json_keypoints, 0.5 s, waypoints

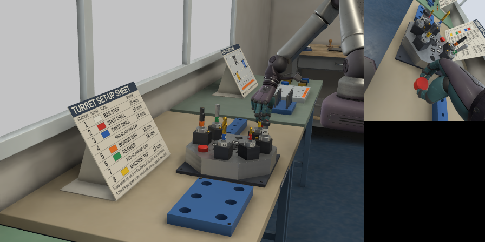R 395 -25 107, 0 0 -100, 11 99 0, 29, tips 15 24 124, 24 67 125, 6 68 125, -9 41 58, -21 40 52. Base. Camera -185 1636 590, 48 -83 -27, -86 -50 2
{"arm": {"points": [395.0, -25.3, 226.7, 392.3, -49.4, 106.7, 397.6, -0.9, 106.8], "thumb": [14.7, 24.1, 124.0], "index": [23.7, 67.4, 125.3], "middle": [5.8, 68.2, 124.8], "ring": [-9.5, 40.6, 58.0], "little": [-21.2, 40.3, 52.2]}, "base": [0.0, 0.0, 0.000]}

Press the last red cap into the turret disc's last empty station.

{"arm": {"points": [430.6, 103.6, 251.8, 435.2, 87.8, 131.8, 425.7, 119.8, 131.8], "thumb": [18.7, 57.1, 112.0], "index": [21.7, 49.9, 119.4], "middle": [5.6, 52.6, 118.8], "ring": [-9.9, 42.5, 56.1], "little": [-21.0, 40.6, 51.8]}}
